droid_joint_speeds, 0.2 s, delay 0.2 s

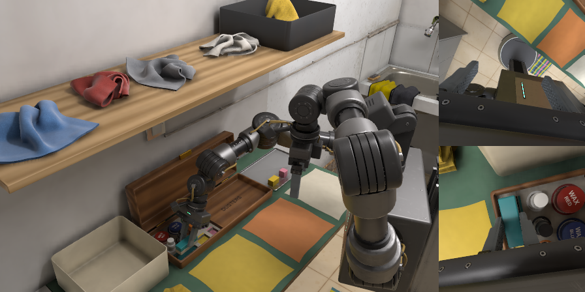R joints 99 -5 -109 63 -53 15 97, 626 86 69, 14 35 -93, 93 -38 0, 27. L joints 169 25 -105 118 -70 73 -173, 274 156 455, 0 0 -100, 1 -100 0, 110. Torso joints 666. Base. Camera 188 1019 1060, 28 -81 -52, -94 -33 0

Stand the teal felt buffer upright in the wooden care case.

[-0.05, -0.02, -0.02, -0.04, 0.02, -0.01, -0.03, 0.80, 0.00, 0.00, 0.00, 0.00, 0.00, 0.00, -0.01, 0.00, 0.000, 0.000, 0.000, 0.00]
